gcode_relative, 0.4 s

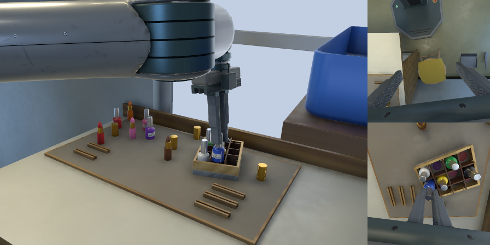R 573 -617 110, -7 -14 -99, 93 -38 -1, 15. L 355 72 325, 0 0 -100, 0 100 0, 128. Base. Camera -109 -792 419, 87 34 -36, 38 -92 3

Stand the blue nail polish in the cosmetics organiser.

T1 G91 G1 X-0.2 Y-0.3 Z-17.5 A0.0 B0.0 C0.0 S0.0
